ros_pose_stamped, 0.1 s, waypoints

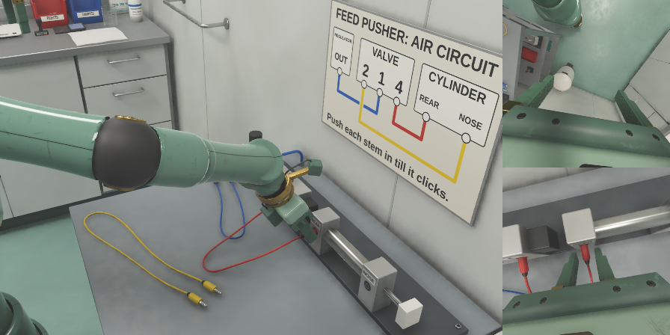R 612 -455 72, 48 -15 -86, -20 -98 6, 30. L 351 358 365, 0 0 -100, 0 100 0, 110. Base. Camera 62 -979 680, 53 67 -52, 79 -62 0
right_pose: {position: {x: 0.6119, y: -0.4546, z: 0.0716}, orientation: {x: 0.961, y: -0.091, z: 0.256, w: 0.053}}
right_gripper: {position: 0.0299}
left_pose: {position: {x: 0.3512, y: 0.3579, z: 0.3646}, orientation: {x: 0.000, y: 1.000, z: 0.000, w: 0.000}}
left_gripper: {position: 0.1100}
base: {forward: 0.0000, left: 0.0000, turn_left: 0.000}

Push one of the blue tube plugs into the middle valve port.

right_pose: {position: {x: 0.6093, y: -0.4535, z: 0.0780}, orientation: {x: 0.960, y: -0.094, z: 0.256, w: 0.055}}
left_pose: {position: {x: 0.3510, y: 0.3583, z: 0.3646}, orientation: {x: 0.000, y: 1.000, z: 0.000, w: 0.001}}
base: {forward: 0.0003, left: 0.0005, turn_left: 0.000}
